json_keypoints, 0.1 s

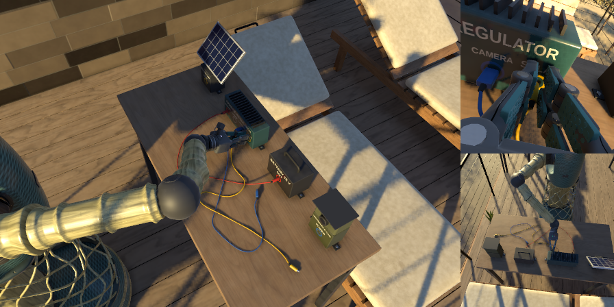R 956 -91 63, 93 -2 -36, -2 -100 -1, 11. Base. Camera 411 -889 1277, 31 50 -81, 86 -51 1
{"arm": {"points": [844.6, -88.9, 106.7, 956.7, -75.7, 63.1, 955.9, -106.8, 62.9]}, "base": [0.0, 0.0, 0.000]}

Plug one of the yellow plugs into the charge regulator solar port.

{"arm": {"points": [857.0, -89.6, 105.8, 969.6, -82.3, 63.8, 969.1, -102.3, 63.8]}}
